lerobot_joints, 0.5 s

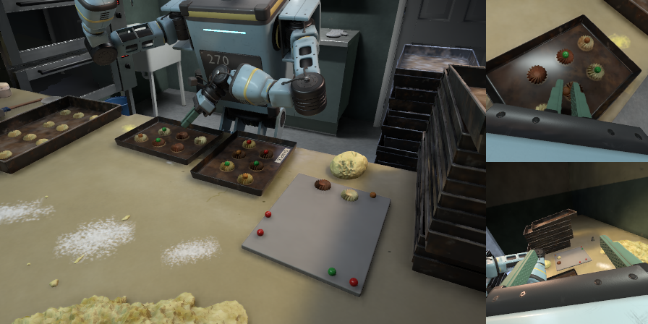R joints 93 35 -27 109 -80 59 -7, 470 -76 513, 27 96 -7, 96 -27 6, 110. L joints 89 28 -96 132 28 -66 -118, 375 -38 68, 45 -54 -71, -78 -63 -1, 15. Torso joints 462. Base. Camera 1246 623 546, -77 -39 -51, -44 90 -1
{"right_j1.pos": 93.2, "right_j2.pos": 34.6, "right_j3.pos": -27.1, "right_j4.pos": 109.4, "right_j5.pos": -80.1, "right_j6.pos": 58.7, "right_j7.pos": -6.9, "right_grip.pos": 100, "left_j1.pos": 89.5, "left_j2.pos": 27.6, "left_j3.pos": -95.6, "left_j4.pos": 131.8, "left_j5.pos": 27.9, "left_j6.pos": -66.5, "left_j7.pos": -118.5, "left_grip.pos": 14, "t1.pos": 461.8, "forward.pos": 0.0, "left.pos": 0.0, "turn_left.pos": 0.0}

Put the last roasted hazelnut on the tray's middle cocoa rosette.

{"right_j1.pos": 93.1, "right_j2.pos": 34.7, "right_j3.pos": -27.1, "right_j4.pos": 109.4, "right_j5.pos": -80.0, "right_j6.pos": 58.7, "right_j7.pos": -6.9, "right_grip.pos": 100, "left_j1.pos": 86.4, "left_j2.pos": 23.8, "left_j3.pos": -98.3, "left_j4.pos": 127.1, "left_j5.pos": 24.5, "left_j6.pos": -63.1, "left_j7.pos": -119.7, "left_grip.pos": 13, "t1.pos": 461.8, "forward.pos": 0.0, "left.pos": 0.0, "turn_left.pos": 0.0}
